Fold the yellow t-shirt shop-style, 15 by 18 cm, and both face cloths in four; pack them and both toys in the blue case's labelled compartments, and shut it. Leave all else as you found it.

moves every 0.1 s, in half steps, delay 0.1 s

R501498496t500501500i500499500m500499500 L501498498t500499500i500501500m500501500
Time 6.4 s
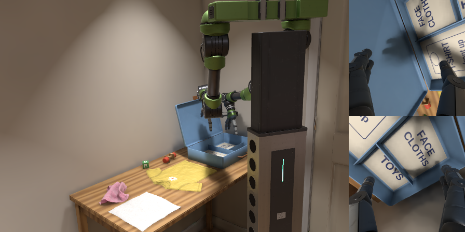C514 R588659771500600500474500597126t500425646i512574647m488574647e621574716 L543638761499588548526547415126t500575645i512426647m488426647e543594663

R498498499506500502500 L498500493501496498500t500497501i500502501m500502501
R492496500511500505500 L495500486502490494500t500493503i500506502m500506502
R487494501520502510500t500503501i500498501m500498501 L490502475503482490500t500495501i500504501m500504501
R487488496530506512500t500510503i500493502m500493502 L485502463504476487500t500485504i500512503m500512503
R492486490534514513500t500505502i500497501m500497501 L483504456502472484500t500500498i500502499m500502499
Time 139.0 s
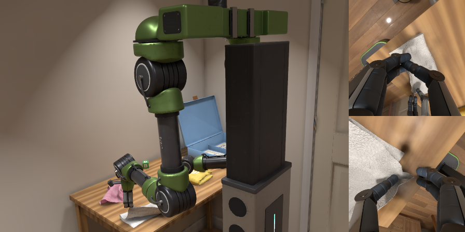C514 R484691573498600500598502483025t500480643i512522645m488522645e583614547 L437673553495600504491496600000t500498639i512499643m488499643e491617464

R494500500t500521490i500481493m500481493
R494498500t500509498i500490498m500490498
R496498501t500502502i500496501m500495500
R496498501t500501502i500498501
R496500501t500501501i500497500m500495499
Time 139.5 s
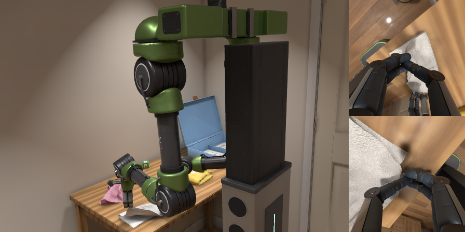C514 R483691573497600500598503483000t500498638i512505642m488507643e582615547 L437673553495600504491496600000t500498639i512499643m488499643e491617464

R494500500t500502500i500496499m500494498
R494500500t500503500m500494498
R494498498t500506499i500494498m500491497
R494498498t500514493i500487494m500484493
R496498499
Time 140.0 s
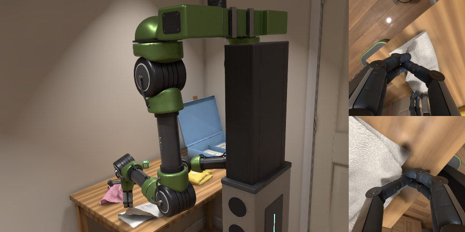C514 R481691573497600500598503483000t500498639i512505643m488507644e581615548 L437673553495600504491496600000t500498639i512499643m488499643e491617464

R496498501t500512494i500489495m500485493
Rt500508496i500492497m500488495
Rt500516490i500485492m500481490
R502500499t500519488i500483491m500479489
Ri500483490
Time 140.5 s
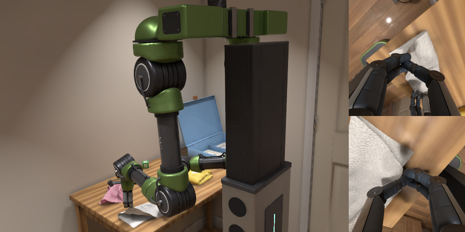C514 R481691574497600500598503483000t500500639i512502643m488506644e580615548 L437673553495600504491496600000t500498639i512499643m488499643e491617464

Rt500519488m500479489
Ri500483491
Rm500478488
hold
Rt500519487
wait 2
R498488501 L500498500
R494476507500498500500 L498498499
R488460513500494500500 L496496501
R483454518501492498500 L495494503
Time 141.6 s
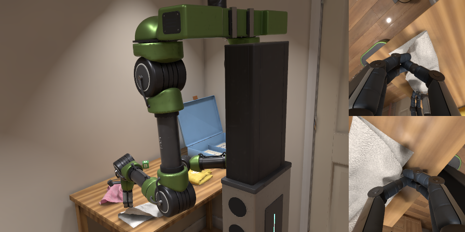C514 R480689574497600500599503483000t500500639i512501643m488506644e580615548 L436673553495600504491496600000t500498639i512499643m488499643e491617464

R480450521501492498500 L495494505
R477454525502492499500 L494494507501502498500
R476456529502492501500 L492494506
R473458530502492501500 L492492508
R472460534504492501500 L492492506
